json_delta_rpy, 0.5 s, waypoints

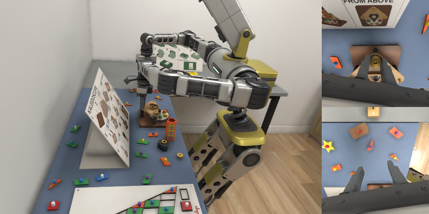R 379 -400 152, -1 0 -100, -97 -23 0, 56. L 406 -139 87, 0 0 -100, -24 -97 0, 25. Base. Camera 489 899 675, -15 -86 -49, -99 12 9

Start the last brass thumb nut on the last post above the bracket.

{"right": {"position": {"x": 0.1, "y": 0.0, "z": 0.0}}, "left": {"position": {"x": 0.1, "y": -0.1, "z": 5.0}, "rotation": {"roll": 0.0, "pitch": 0.0, "yaw": -0.8}, "grip": 0.31}}
